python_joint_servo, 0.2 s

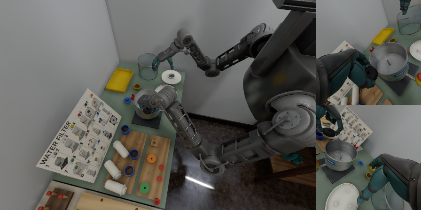R joints 21 13 -11 123 22 -103 3, 508 -172 1033, 0 0 -100, 94 35 0, 96, tips 15 -12 123, 21 106 124, 4 106 125, -13 107 122. L joints 25 14 -22 112 21 -92 8, 544 111 993, 0 0 -100, -92 39 0, 42, tips 15 -18 124, 24 -74 125, 6 -75 125, -10 -43 56. Torso joints 391. Base. Camera 434 517 1638, 8 -56 -82, -98 -19 3
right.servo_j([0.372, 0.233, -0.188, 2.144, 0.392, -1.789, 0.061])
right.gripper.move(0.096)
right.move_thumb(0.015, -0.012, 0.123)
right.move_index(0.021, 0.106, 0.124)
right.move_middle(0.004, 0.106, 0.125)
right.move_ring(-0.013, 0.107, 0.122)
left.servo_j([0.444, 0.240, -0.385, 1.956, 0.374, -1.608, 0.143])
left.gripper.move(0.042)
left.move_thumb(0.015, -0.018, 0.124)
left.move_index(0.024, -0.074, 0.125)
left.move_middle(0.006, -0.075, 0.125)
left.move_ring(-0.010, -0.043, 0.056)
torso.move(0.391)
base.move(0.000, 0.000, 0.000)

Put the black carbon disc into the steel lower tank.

right.servo_j([0.372, 0.232, -0.188, 2.143, 0.392, -1.789, 0.062])
left.servo_j([0.547, 0.216, -0.568, 1.861, 0.310, -1.564, 0.330])
left.gripper.move(0.027)
left.move_thumb(0.017, -0.032, 0.121)
left.move_index(0.023, -0.068, 0.124)
left.move_middle(0.006, -0.067, 0.123)
